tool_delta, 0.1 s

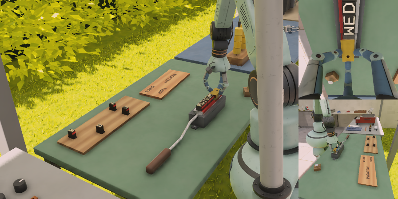R 250 662 1282, -2 100 -5, -43 3 90, 31, tips 0 -25 146, 21 11 146, -18 10 145. Base. Camera 745, -3 48 88, 100 5 0

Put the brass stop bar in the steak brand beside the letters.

R502500502500500500485t501515494i485486491m508495497 B500500500
